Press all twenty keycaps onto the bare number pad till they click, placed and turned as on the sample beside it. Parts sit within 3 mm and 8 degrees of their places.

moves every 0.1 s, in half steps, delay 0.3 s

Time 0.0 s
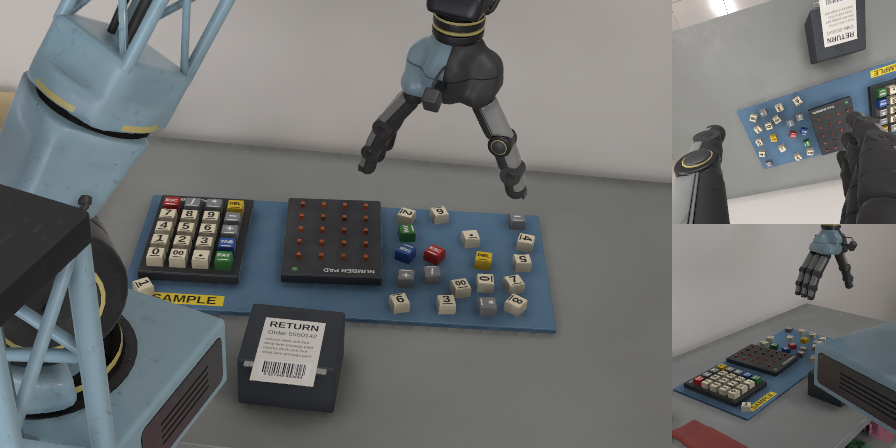C535 R541679543501600500409500542152t500408676i530590678m500590678r470590678e499531469

hold
Ri500503499r500503499
Ri500513494r500513494
Ri500520490r500520490
Ri500528483r500528483
Ri500521485r500521485
Ri500511491r500511491
Ri500505496r500505496
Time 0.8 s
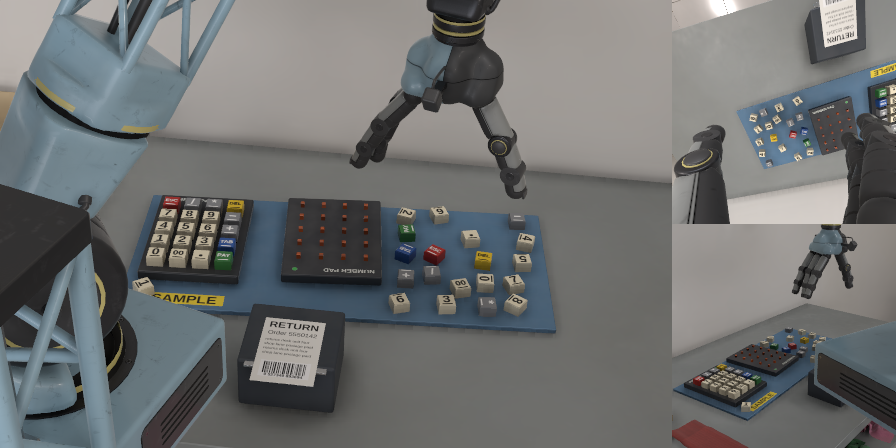C535 R541679543501600501409500542152t500408676i530611668m500590678r470611668e499531469

hold
Ri500507494r500507494
R500502500500502500500t500504500m500497500
R503506500500504500500t500507500m500493500
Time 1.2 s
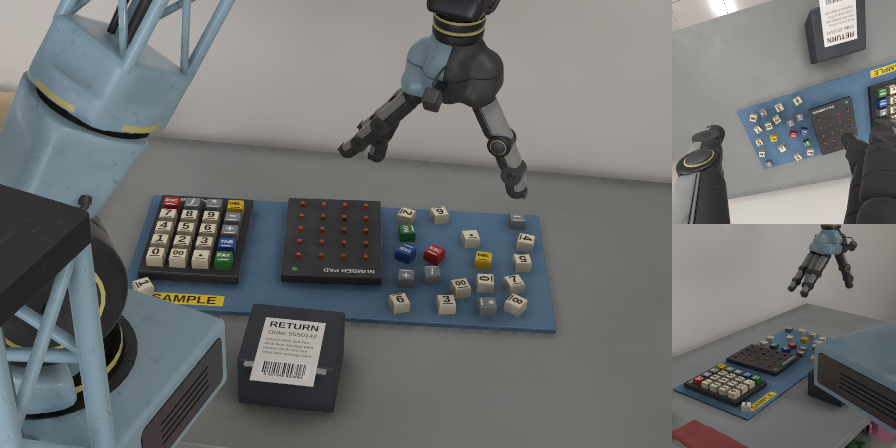C535 R541679543501600501409500542152t500407676i530620661m500590678r470620661e499531469

R507514501502510501500t500510500m500490500
R510522503500516503500t500510499m500490499
R513528503500520503500t500510499m500490499
R513530503502522501500t500508500m500490500
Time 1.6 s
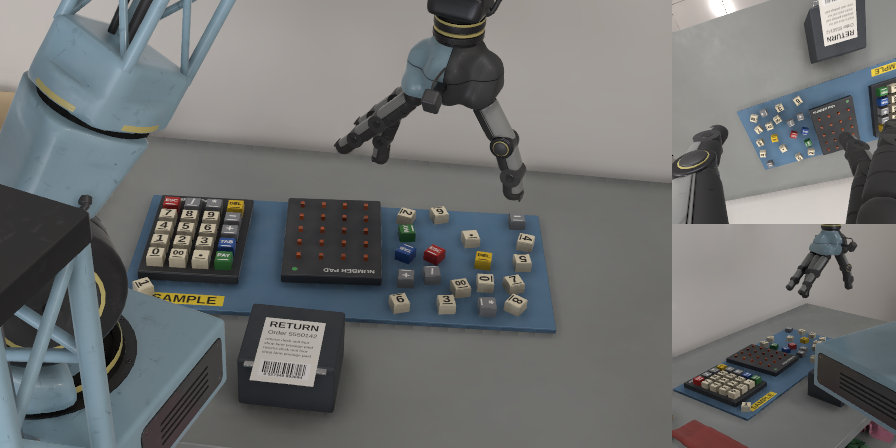C535 R542680543500600501411500546145t500414676i530625657m500583679r470625657e500532470

R513532503502524501500t500506500m500490500
R513532503502524501500t500506500m500489500
R516532503502524501500t500507500m500489500
R514530501503522503500t500508500m500489500
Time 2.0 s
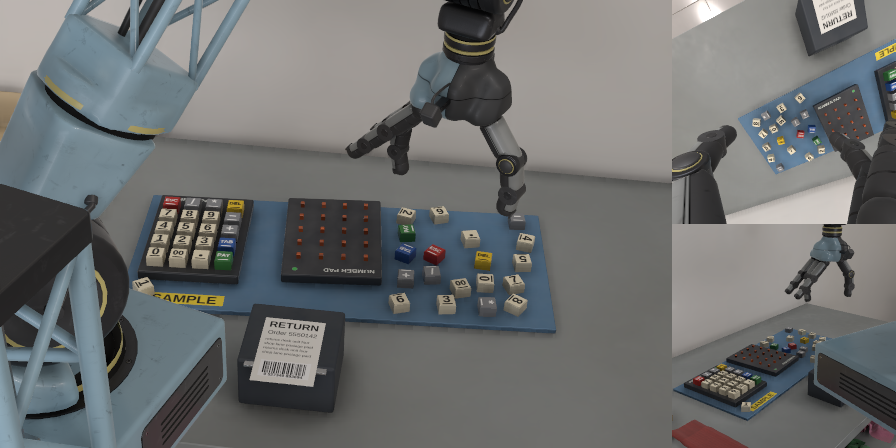C535 R545686543499600502419498559122t500425676i530625657m500570678r470625657e504535473

R513530503503522503500t500508499m500489500
R516530503502522501500t500508500m500488500
R513532503502524501500t500508499m500488497
R513532503502524501500t500509500m500488492
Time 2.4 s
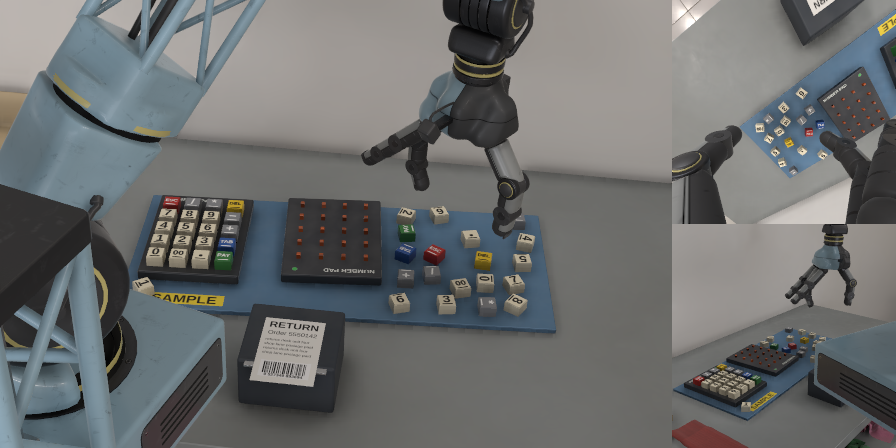C535 R548692544497600503429496570103t500432676i530625657m500558678r470625657e507538475

R514532501502524501500t500510500m500489488
R513530503504522501500t500510500m500490485
R513530503504522501500t500509500m500491490
R514530501503522500500t500510495m500490495
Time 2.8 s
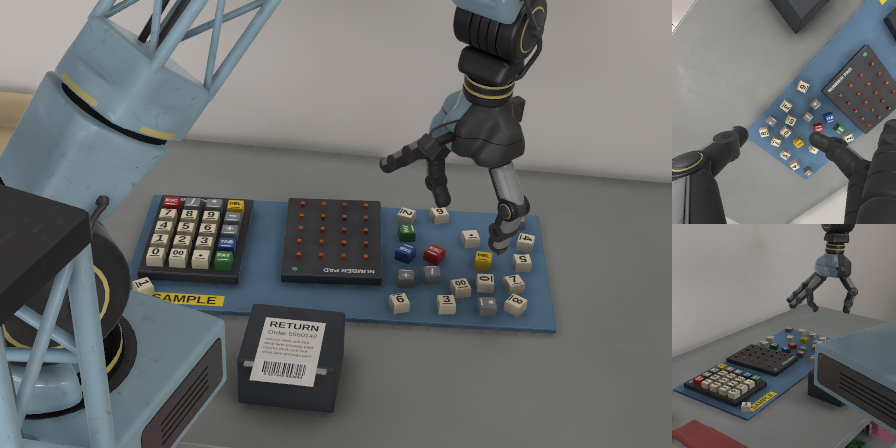C535 R551700545496600505444494583075t500442676i530625657m500540670r470625657e511543480

R515532504502524501500t500511490m500496499
R515530504502524501500t500511485m500496499
R514532501503522500500t500510486m500496499
R513532503504522501500t500510491m500497500
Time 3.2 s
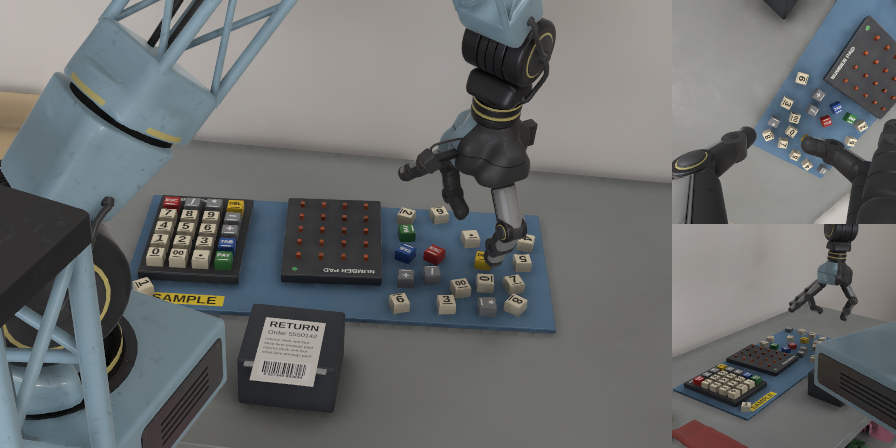C535 R554706545497600507457492590054t500453674i530625657m500530661r470625657e514545481

R513532503504524501500t500508496m500498500
R514530501503524500500t500506499
R513530503503522500500t500495504m500497499
R512530502503522500500t500504499i500497503m500488495r500497503
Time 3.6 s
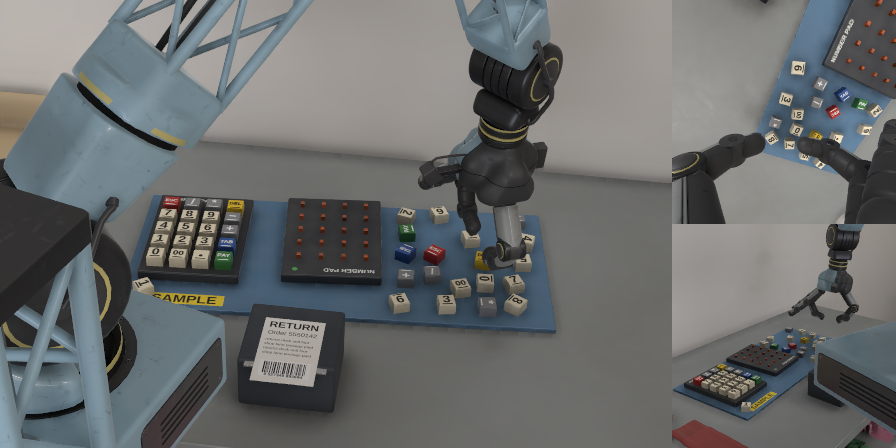C535 R557713546497599510476489596035t500468657i530625657m500526660r470625657e518551485

R514532501503522500500t500503500i500500499m500500501r500500499
R513528503503522500500i500500499m500503502r500500499
R510522503503518500500t500502500i500502498r500502498
R507514501501512498500
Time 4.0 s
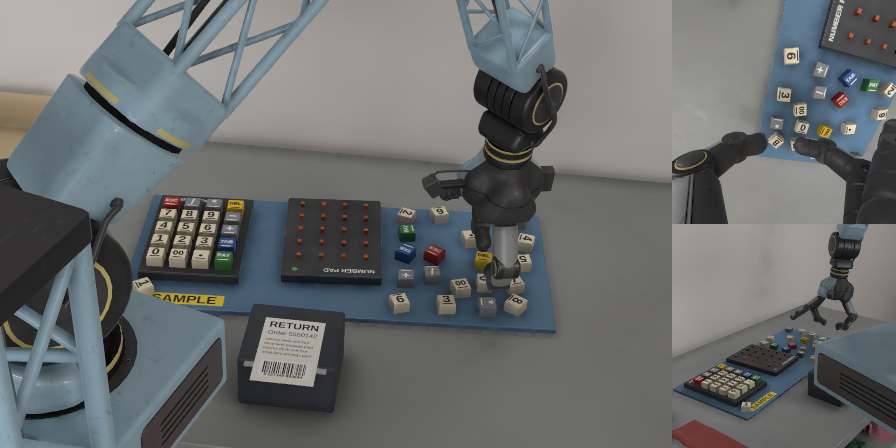C535 R560720546499599513492487599026t500470658i530623659m500519658r470623659e520555488

R503506500501506498500m500501500
R499502502
R500502500
hold
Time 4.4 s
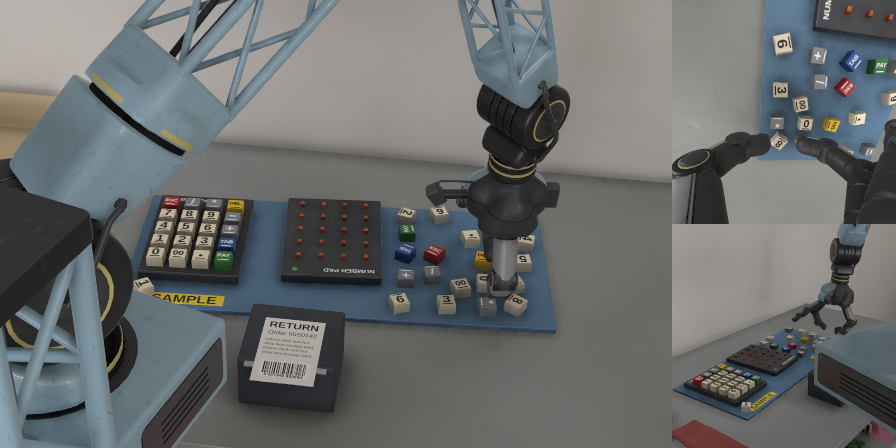C535 R562723547500599514502486599030t500472658i530625656m500525660r470625657e521557490

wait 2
R498498499
hold
R501512498
R501530498
R503550497
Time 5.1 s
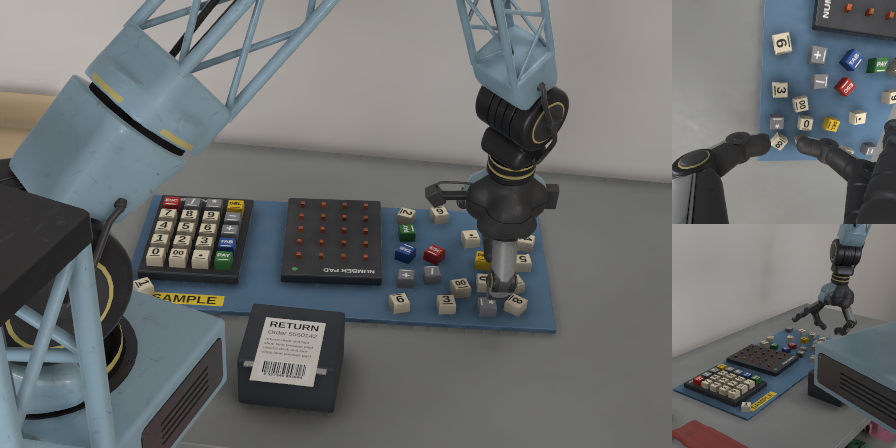C535 R562723547500599514502486599030t500472658i530625657m500525660r470625657e521557490

R500558497
R500540497
R500516500
hold
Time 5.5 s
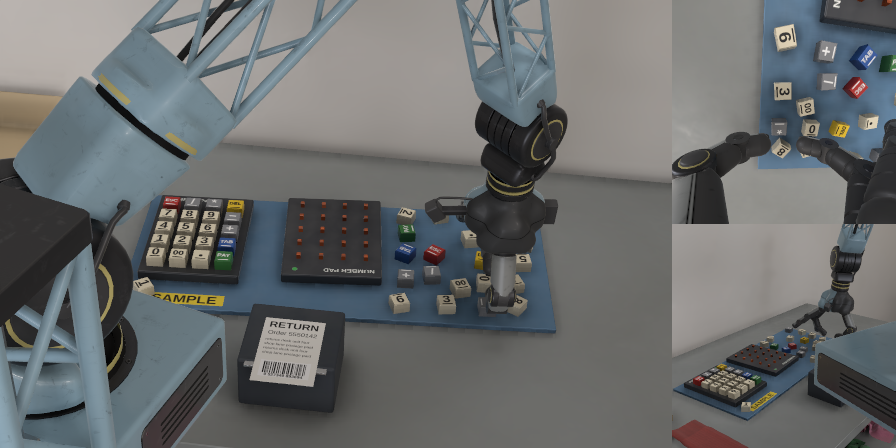C535 R562732546500599514502486599030t500472658i530625657m500525660r470625657e525563493

hold
hold
R496512499t500504500m500496500
R494520498500502500500t500505500m500495500
R496518499t500505500m500495500
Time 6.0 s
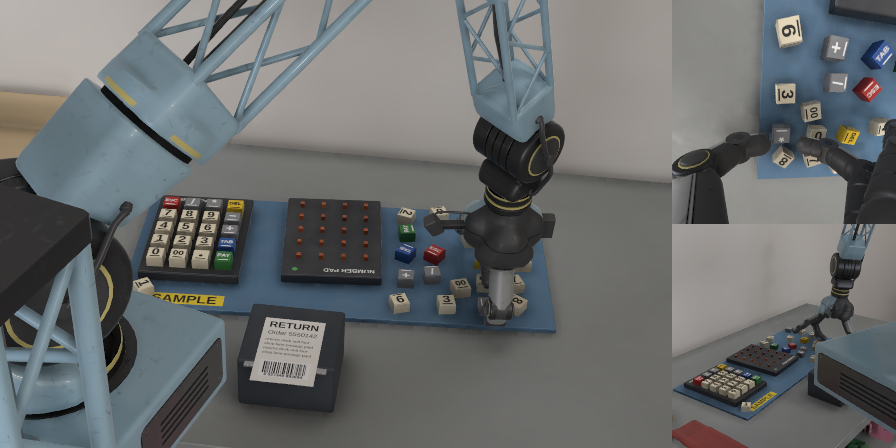C535 R562734546500599514502486599030t500472658i530625657m500525660r470625657e526565493

Rt500504500m500495500
Rt500503500m500495500
Rt500503500m500495500
Rt500500499i500499501m500497498r500499501
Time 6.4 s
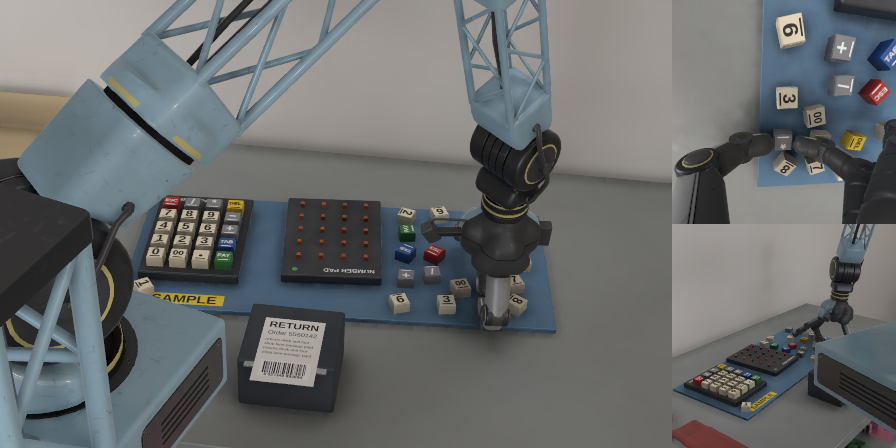C535 R561738546500599514503486599022t500476658i530625657m500521660r470625657e527567494

Rt500503497i500494505m500493495r500494505
R500498500t500506496i500493506m500488493r500493506
R497494500500502500500i500492506m500490495r500492506
R485474506500512500500t500507497i500492506m500489495r500492506
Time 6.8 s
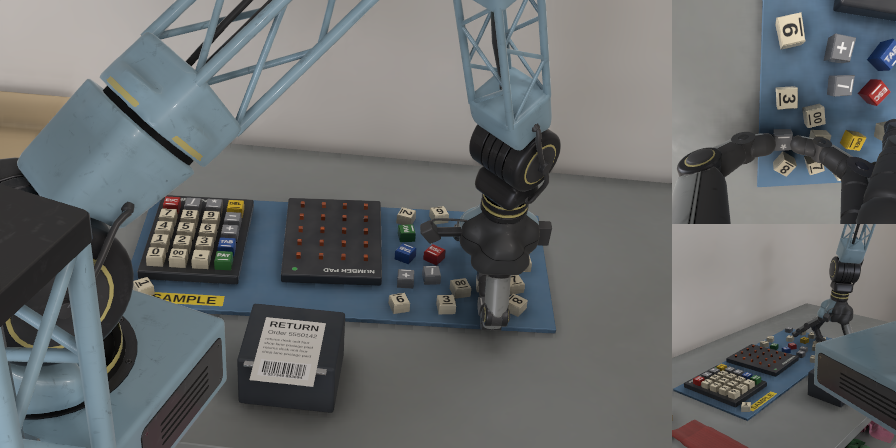C535 R561737546501599514503486599017t500477658i530624657m500518660r470624657e527567494

R467454512500524500500t500508496i500492506m500488494r500492506
R447448521500540500500t500509496i500492505m500487494r500492505
R432454527500552500500i500492505r500492505
R426462531498558499500i500492505r500492505e405458551
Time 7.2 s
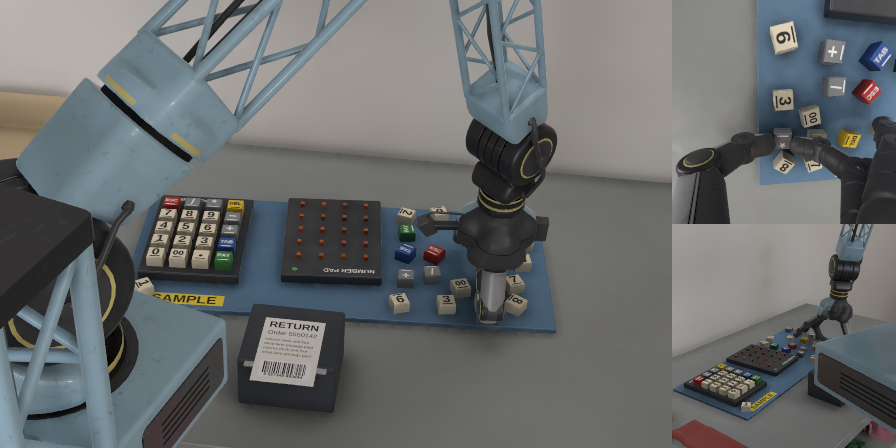C535 R559734547501599514508486599016t500478658i530615665m500516659r470615665e525565495

R426476531498558499500i500492505r500492505e413470551
R428492529497556500500i500492505r500492505e422484552
R428500529499556502500i500493504r500493504e423492554
R428500529500558500500e422494552
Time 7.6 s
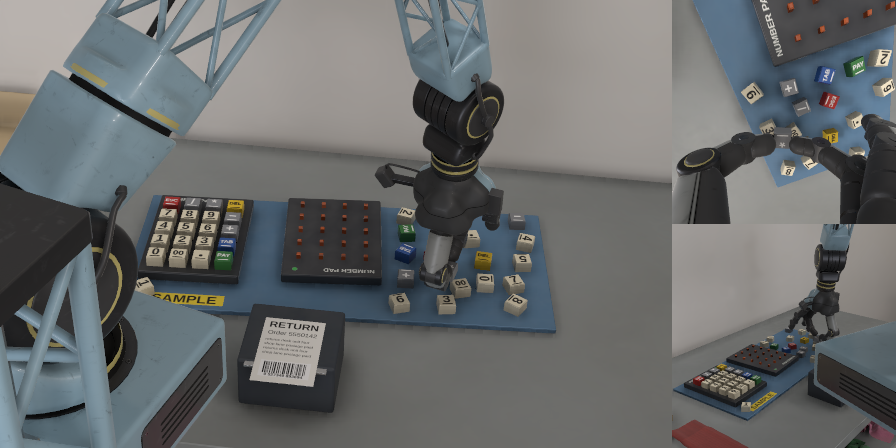C535 R543724553507599513549485586015t500478658i530604672m500516660r470604672e504553505

R426500528498558499500e419496550
R426500528498558499500e418500547
R426502531500558500500e418504544
R426504531500558500500e419506543
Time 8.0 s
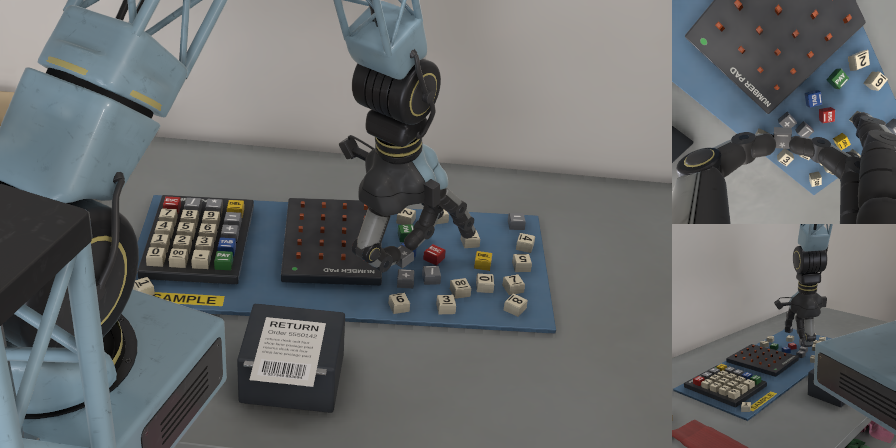C535 R530724558511599509577486563015t500478658i530597676m500516660r470597676e492552513

R425508532498558499500e418512544
R431510529498554499500e418516542
R443512523500544500500
R462510515500530500500
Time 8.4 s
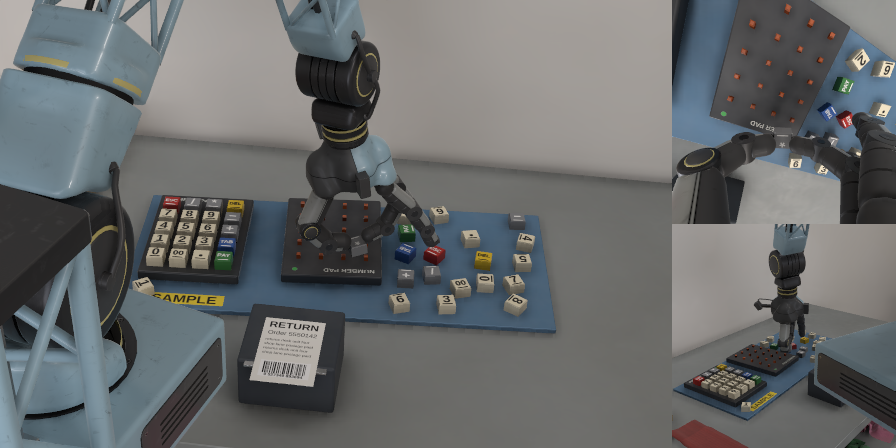C535 R515725565513599504596486526015t500478658i530597676m500516660r470597676e475552522

R484506507500514500500
R496504502500504500500
hold
R501500498
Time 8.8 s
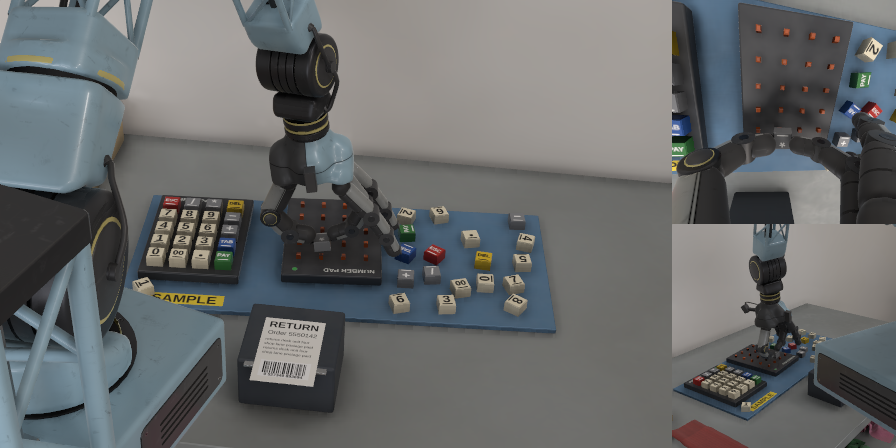C535 R504727569514599500599486497015t500478658i530597676m500516660r470597676e460556530

hold
hold
R500508497
R499516494500502500500
R501518496
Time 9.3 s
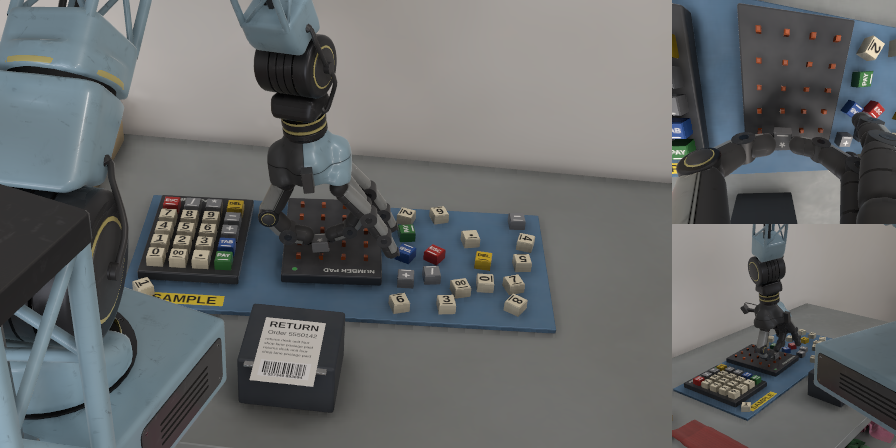C535 R504728569514599500599486497015t500478658i530597676m500516660r470597676e460556530

R500514500
R500508500
hold
hold
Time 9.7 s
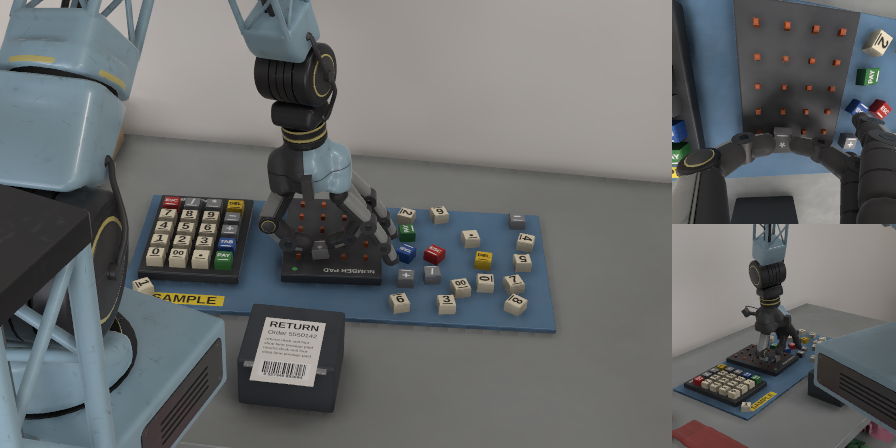C535 R504731568514599499599486496015t500478658i530597676m500516660r470597676e461558532

hold
R500502500t500505497m500493497
Rt500499500m500499500
Rm500501500
hold
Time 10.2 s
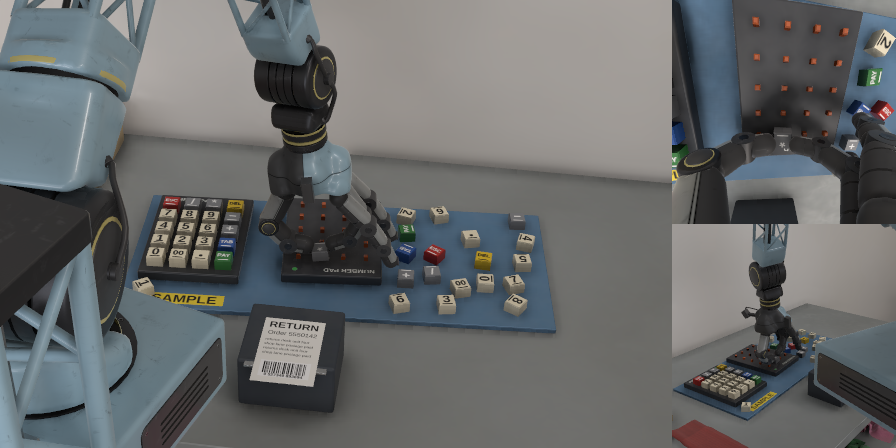C535 R504731568514599500599486496015t500478658i530597676m500516660r470597676e461558532

Rt500498500m500502500
R500498500t500496500i500510494m500505500r500510494
R500490500t500498500i500516490r500516490
R503482500i500516490r500516490
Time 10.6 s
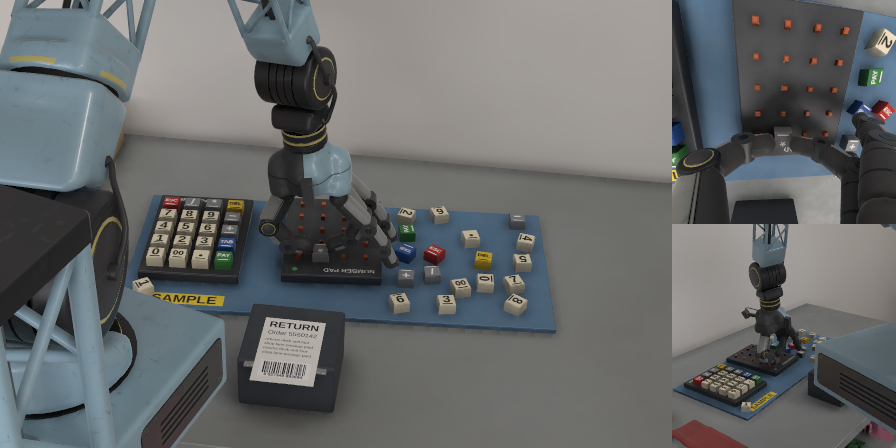C535 R504732568514599499599486496017t500477658i530597676m500517660r470597676e461558532

R513484500i500517488r500517488
R526492500500500503500i500512491r500512491
R533500501i500509493r500509493
R531504499500500503500i500505496r500505496
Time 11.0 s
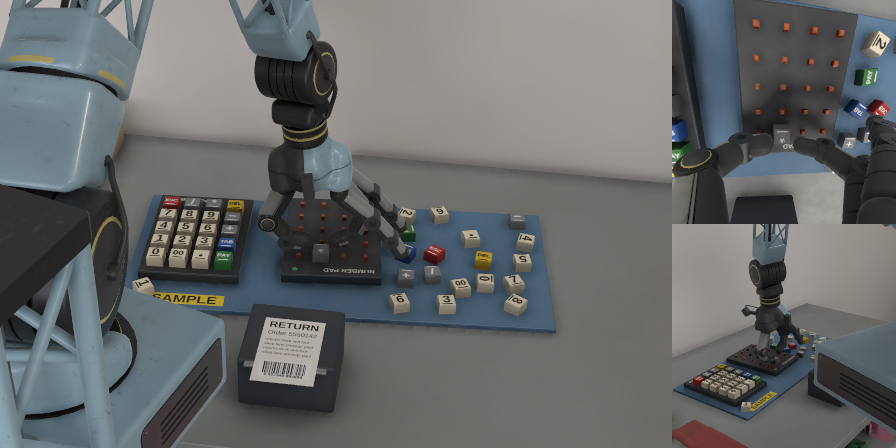C535 R505729568514599500599486496023t500475658i530615665m500522660r470615665e461557531

R513514500
R501524498i500501499r500501499
R496526499
R497524500t500499502
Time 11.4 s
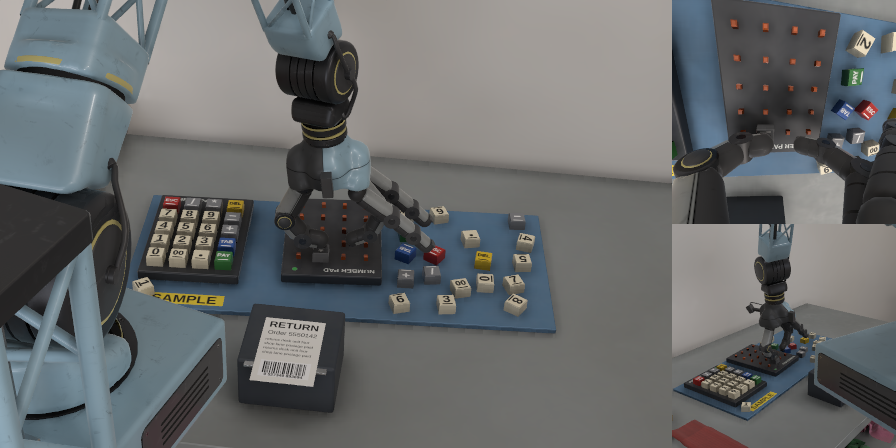C535 R510730568512599500599488496024t500475658i530624657m500522660r470624657e467558530

R500522500
Rt500496506
Rt500495507
Rt500494508
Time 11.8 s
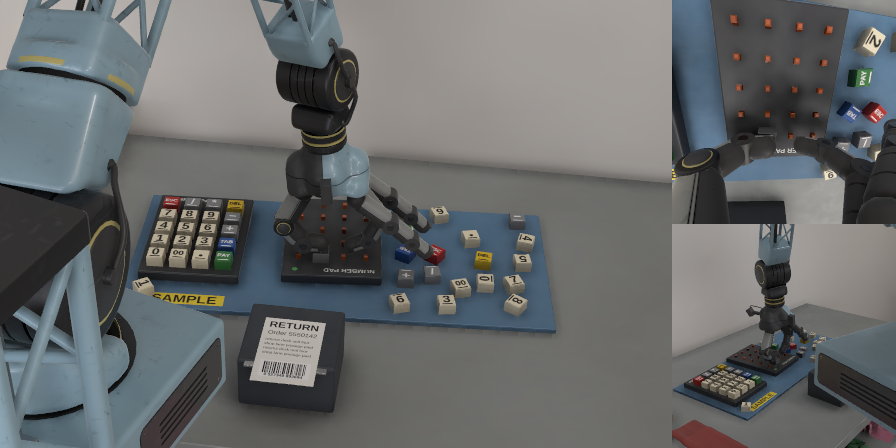C535 R509732569511599500599489497019t500479653i530625657m500522660r470625657e468559531

R503514500t500490509m500503500
R501498498t500488510m500504500
R500482497t500486510
R506478489498494499500t500486508
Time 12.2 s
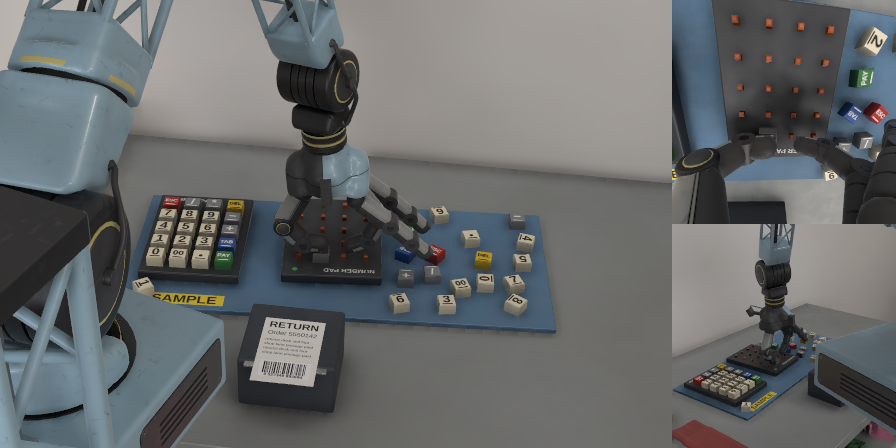C535 R509732569511599500599489497020t500479653i530625657m500522660r470625657e469559531

R522482476500486500500
R549484455500474503500t500501498e553478463
R570488436501464506500t500506495e573480454
R577506426499458507500e588496458
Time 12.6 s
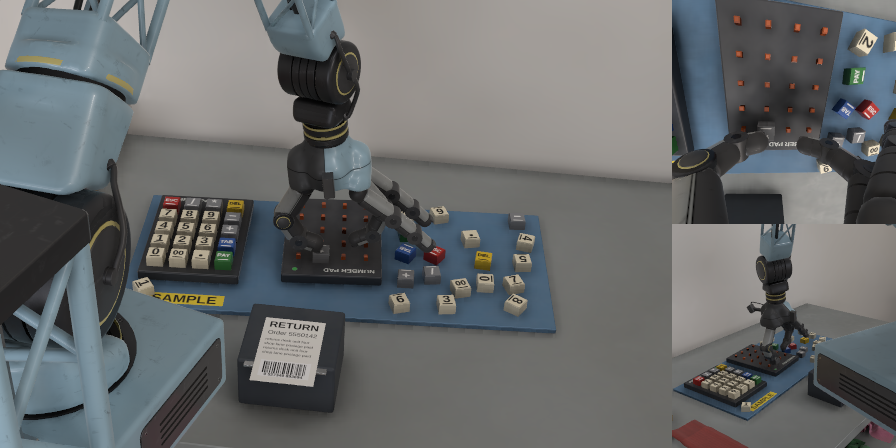C535 R511728566511599500599489501037t500466663i530625657m500526660r470625657e470556527

R576526431499458507500t500504497e593512467
R560538445498468506500
R539538465499480504500
R518526481499490502500
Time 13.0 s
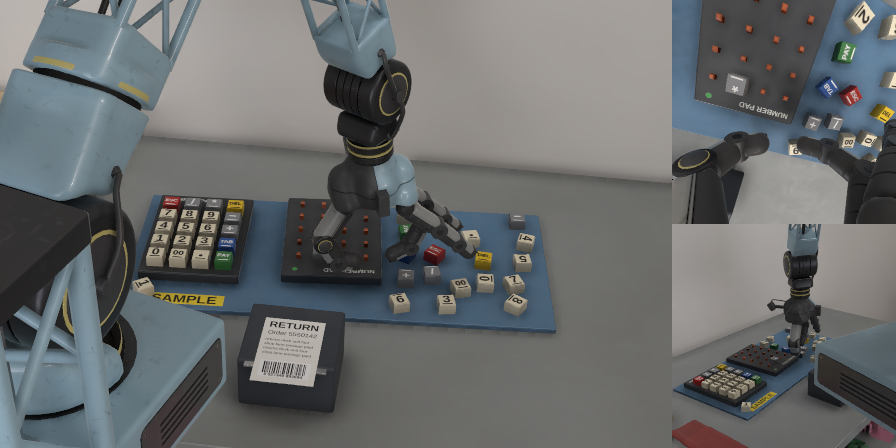C535 R526729552507600502595493529032t500471659i530625657m500526660r470625657e487554519

Rt500501500
hold
R500500500
hold
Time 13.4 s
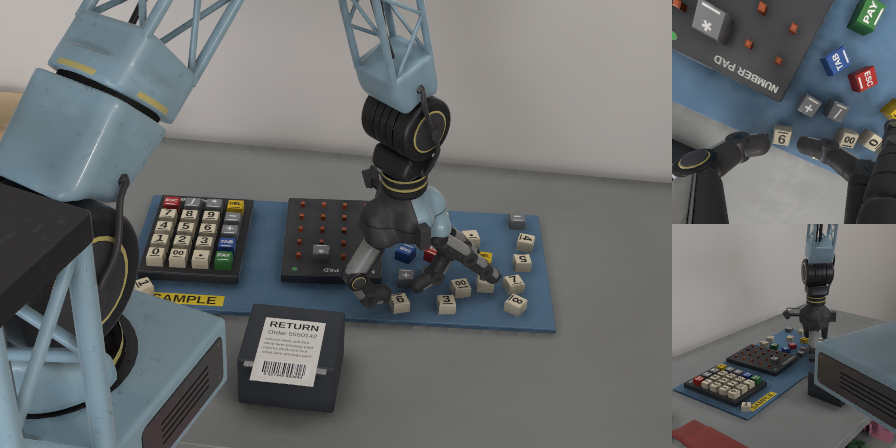C535 R532735547505600502592495539031t500472658i530625657m500526660r470625657e496558517

hold
hold
R500512500t500503500m500497500
R501522498500502500500t500505500m500495500
Rm500495500
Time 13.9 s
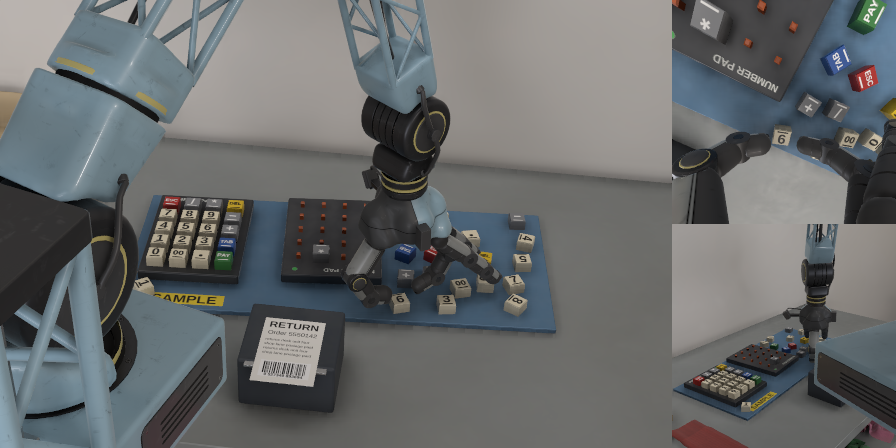C535 R532735547505600502592495538030t500472658i530625657m500526660r470625657e496558517

R500504500t500504500m500495500
Rt500503500m500495500
Rt500503500m500495500
Rt500499499m500499499
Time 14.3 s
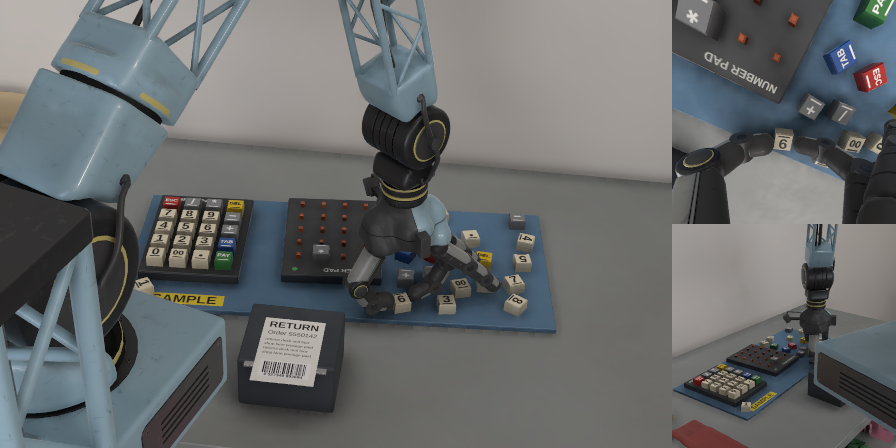C535 R532737547505600502593495538021t500476658i530625657m500521660r470625657e497560519

Rt500502498i500498502m500496498r500498502
R500500500i500494505m500496497r500494505
R499494502t500503498m500495498
R491474511500504500500t500503499i500495504r500495504
